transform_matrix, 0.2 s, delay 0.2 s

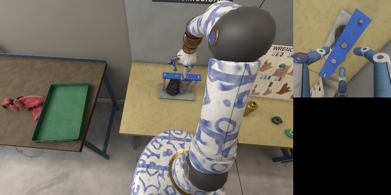R 521 33 873, 0 -1 -100, 100 4 0, 62, tips 0 -41 146, 33 20 146, -32 19 146. Base. Camera 7 159 1453, 50 6 -86, 12 -99 0
matrix: -0.039 0.999 0.001 0.521 0.999 0.039 -0.009 0.033 -0.009 0.001 -1.000 0.873; gripper: 0.062; thumb: 0.000 -0.041 0.146; index: 0.033 0.020 0.146; middle: -0.032 0.019 0.146
base: 0.000 0.000 0.000

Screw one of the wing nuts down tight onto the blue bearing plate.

matrix: -0.026 0.995 0.095 0.512 1.000 0.026 -0.003 0.020 -0.006 0.095 -0.995 0.881; gripper: 0.047; thumb: 0.000 -0.030 0.146; index: 0.026 0.015 0.147; middle: -0.025 0.014 0.147
